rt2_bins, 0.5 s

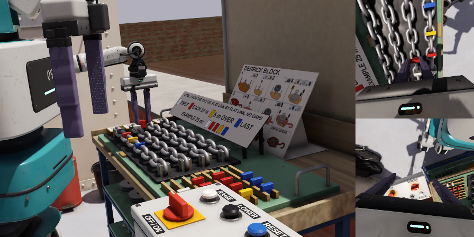R 289 -235 329, 0 0 -100, 0 100 0, 128. L 217 629 109, 0 0 -100, -88 -47 0, 33. Base. Camera 470 -797 454, -8 97 -24, 99 7 -8

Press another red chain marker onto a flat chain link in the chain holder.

0 128 128 128 128 128 128 0 128 127 105 128 128 128 254 128 128 128
